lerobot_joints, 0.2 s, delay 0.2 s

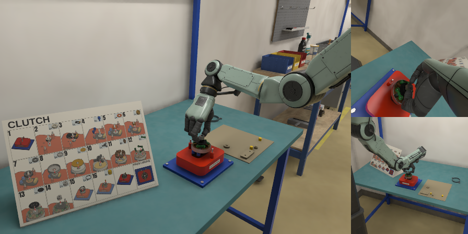R joints -8 32 60 36 -103 -104, 595 187 120, 1 0 -100, -46 89 0, 12, tips 22 34 129, 23 79 131, 8 52 89, -13 49 79. Torso joints 841. Base. Camera -148 694 587, 81 -43 -39, -46 -89 3
{"j1.pos": -8.4, "j2.pos": 32.4, "j3.pos": 60.0, "j4.pos": 35.7, "j5.pos": -102.7, "j6.pos": -104.3, "grip.pos": 10, "thumb_x.pos": 22.4, "thumb_y.pos": 34.2, "thumb_z.pos": 128.7, "index_x.pos": 23.1, "index_y.pos": 78.6, "index_z.pos": 131.0, "middle_x.pos": 8.0, "middle_y.pos": 52.2, "middle_z.pos": 89.1, "ring_x.pos": -13.3, "ring_y.pos": 48.6, "ring_z.pos": 79.4, "t1.pos": 841.1, "forward.pos": 0.0, "left.pos": 0.0, "turn_left.pos": 0.0}

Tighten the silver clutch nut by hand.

{"j1.pos": -12.7, "j2.pos": 43.5, "j3.pos": 40.1, "j4.pos": 26.2, "j5.pos": -109.9, "j6.pos": -133.0, "grip.pos": 6, "thumb_x.pos": 22.6, "thumb_y.pos": 33.8, "thumb_z.pos": 128.9, "index_x.pos": 24.8, "index_y.pos": 69.3, "index_z.pos": 131.1, "middle_x.pos": 8.0, "middle_y.pos": 52.7, "middle_z.pos": 88.9, "ring_x.pos": -13.4, "ring_y.pos": 48.2, "ring_z.pos": 79.1, "t1.pos": 841.1, "forward.pos": 0.0, "left.pos": 0.0, "turn_left.pos": 0.0}
